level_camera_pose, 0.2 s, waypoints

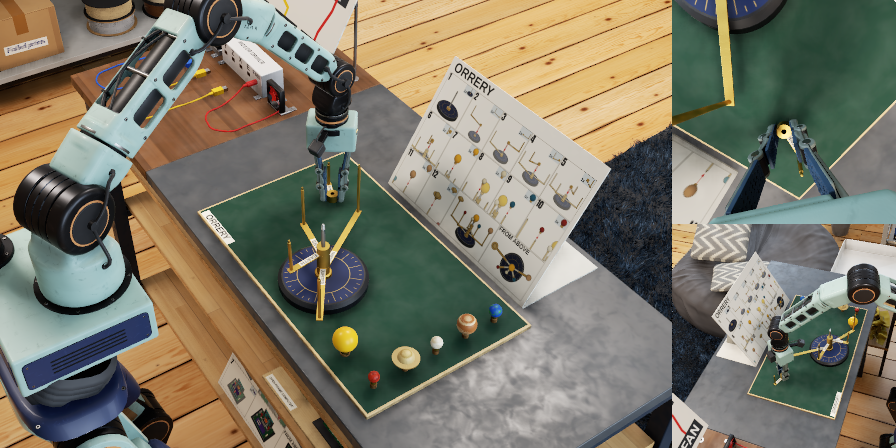R -1 1208 1414, 1 100 0, -100 1 9, 22. Base. Camera 1242, 0 68 74, 100 -1 0
R500802603501600500400501509022 B500500500

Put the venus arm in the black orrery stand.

R500801603501600500400501509000
